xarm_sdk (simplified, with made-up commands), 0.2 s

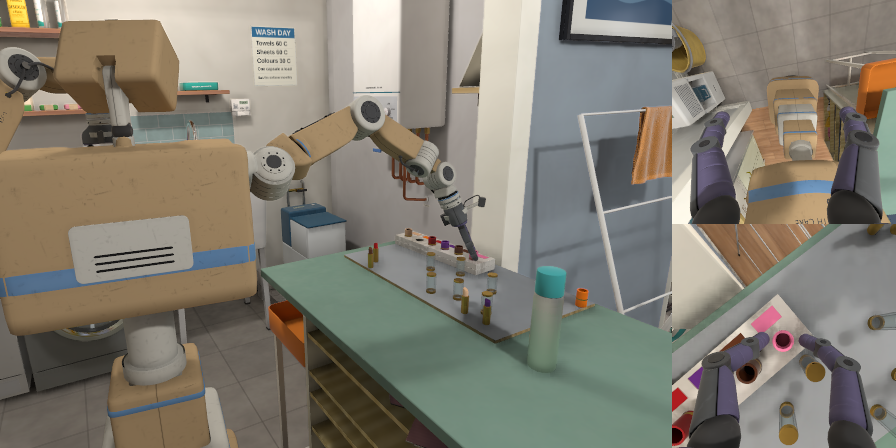R 51 -843 61, -23 -36 -90, -86 52 1, 34, tips 0 -25 146, 0 25 147. L 404 70 284, 0 0 -100, 0 -100 0, 126, tips 0 75 146, 0 -74 147. Base. Camera -961 -63 501, 90 -34 -27, -36 -93 -2
right.set_servo_cartesian([50.8, -843.2, 61.2, 179.5, -25.2, -120.8])
right.set_gripper_position(230)
right.move_thumb(0.0, -25.4, 146.0)
right.move_index(0.0, 25.3, 146.5)
left.set_servo_cartesian([404.2, 69.9, 284.3, -179.8, 0.1, 0.0])
left.set_gripper_position(850)
left.move_thumb(0.0, 74.6, 146.0)
left.move_index(0.0, -74.1, 146.5)
base.move(0.0, 0.0, 0.0)

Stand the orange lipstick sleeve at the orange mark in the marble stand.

right.set_servo_cartesian([51.1, -844.2, 63.2, 179.7, -25.1, -120.8])
right.set_gripper_position(228)
right.move_thumb(0.0, -25.5, 145.9)
right.move_index(0.0, 24.3, 146.5)
left.set_servo_cartesian([404.2, 69.8, 284.5, -179.9, 0.0, 0.0])
base.move(0.1, 0.0, 0.0)
